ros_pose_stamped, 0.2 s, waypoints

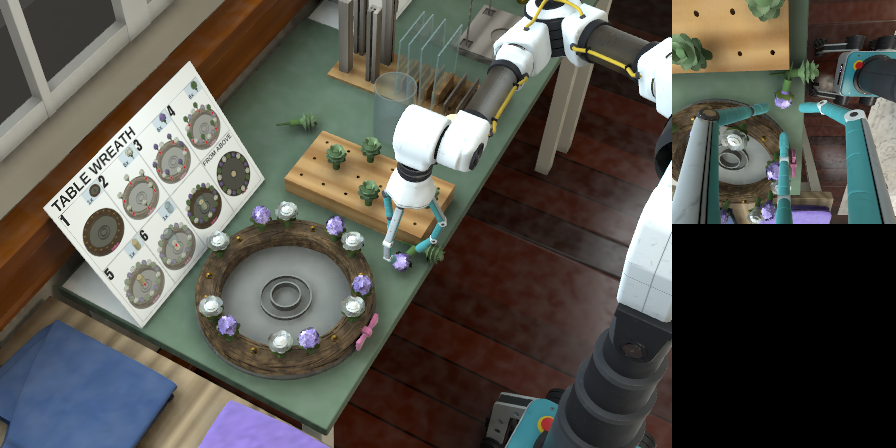R 448 10 866, 3 6 -100, -87 49 1, 52, tips 0 -33 200, 28 16 199, -28 16 199. Base. Camera -1 936 2229, 33 -52 -78, -85 -53 -1
pose: {position: {x: 0.4485, y: 0.0100, z: 0.8664}, orientation: {x: -0.503, y: 0.864, z: 0.019, w: 0.028}}
gripper: {position: 0.0524}
thumb: {thumb_x: 0.0000, thumb_y: -0.0327, thumb_z: 0.1996}
index: {index_x: 0.0282, index_y: 0.0164, index_z: 0.1994}
middle: {middle_x: -0.0279, middle_y: 0.0165, middle_z: 0.1992}
base: {forward: 0.0000, left: 0.0000, turn_left: 0.000}

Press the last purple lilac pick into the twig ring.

pose: {position: {x: 0.4478, y: 0.0041, z: 0.8510}, orientation: {x: -0.506, y: 0.862, z: -0.001, w: -0.006}}
gripper: {position: 0.0522}
thumb: {thumb_x: 0.0000, thumb_y: -0.0329, thumb_z: 0.1996}
index: {index_x: 0.0274, index_y: 0.0159, index_z: 0.1994}
middle: {middle_x: -0.0280, middle_y: 0.0165, middle_z: 0.1992}
base: {forward: -0.0001, left: -0.0002, turn_left: 0.000}
